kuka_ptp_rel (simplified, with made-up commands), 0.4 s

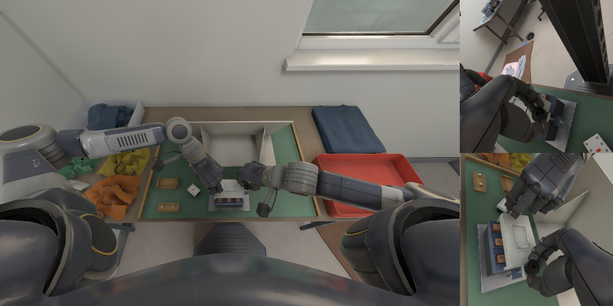R joints 64 59 -115 136 35 -64 29, 294 -65 938, 0 0 -100, 63 78 0, 17, tips 12 29 124, 24 63 125, 6 60 124, -9 40 59, -21 40 54. L joints 43 78 -104 108 110 -68 -76, 291 69 938, 1 0 -100, 69 72 1, 18, tips 15 -30 124, 24 -63 125, 6 -63 125, -10 -41 58, -22 -41 52. Torso joints 625. Base. Head 0 58. Camera 102 -1 1471, 53 0 -85, 0 -100 0

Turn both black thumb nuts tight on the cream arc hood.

R: PTP_REL {A1 -1.13, A2 -4.85, A3 -2.33, A4 1.49, A5 -10.30, A6 -7.93, A7 10.80}
R: GRIP(22.9)
R: SET_thumb({thumb_x -5.4, thumb_y -15.1, thumb_z 3.3})
R: SET_index({index_x 0.9, index_y 7.3, index_z 1.0})
R: SET_middle({middle_x -0.2, middle_y 6.7, middle_z 1.4})
R: SET_ring({ring_x 0.1, ring_y -0.2, ring_z 2.7})
R: SET_little({little_x -0.4, little_y -0.1, little_z 1.2})
L: PTP_REL {A1 -3.82, A2 -0.02, A3 0.56, A4 -2.65, A5 1.35, A6 -4.64, A7 -7.14}
L: GRIP(23.2)
L: SET_thumb({thumb_x 1.2, thumb_y 14.2, thumb_z 3.3})
L: SET_index({index_x 1.1, index_y -9.1, index_z 2.0})
L: SET_middle({middle_x 0.0, middle_y -8.4, middle_z 2.2})
L: SET_little({little_x -0.3, little_y 1.3, little_z 1.3})
SET_torso({t1 1.9})
